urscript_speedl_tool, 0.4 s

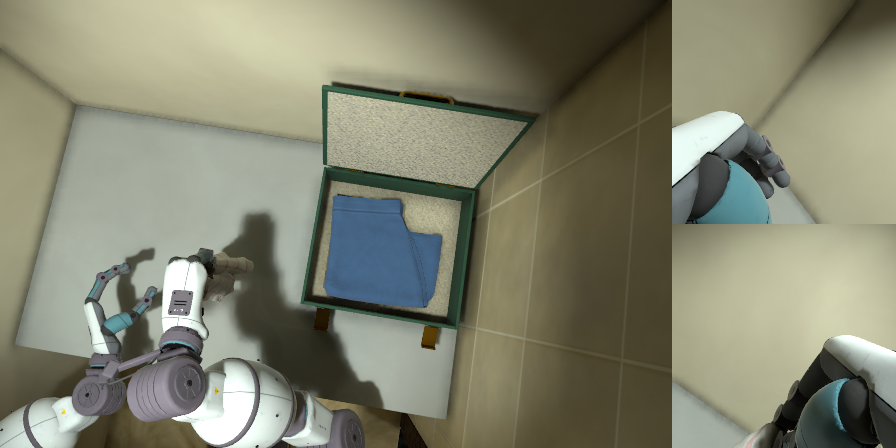R -254 889 50, 1 95 31, 8 -31 95, 0, tips 21 47 155, 30 65 155, 5 61 155. L -465 1108 36, 58 31 75, 78 6 -63, 61, tips 22 -17 153, 30 -99 154, 6 -98 155. Base. Camera 1330, 0 99 15, 100 0 0

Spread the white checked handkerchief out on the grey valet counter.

speedl(in_tool([0.000, 0.002, -0.008, -0.01, 0.00, 0.00]), a=5) # right
rq_move(255) # right
set_thumb([0.000, 0.000, 0.000]) # right
set_index([0.000, 0.000, 0.000]) # right
set_middle([0.000, 0.000, 0.000]) # right
speedl(in_tool([0.025, 0.028, -0.009, -0.04, 0.27, -0.10]), a=5) # left
rq_move(125) # left
set_thumb([0.000, 0.000, 0.000]) # left
set_index([0.000, 0.000, 0.000]) # left
set_middle([0.000, 0.000, 0.000]) # left
set_base([0.000, 0.000, 0.000])
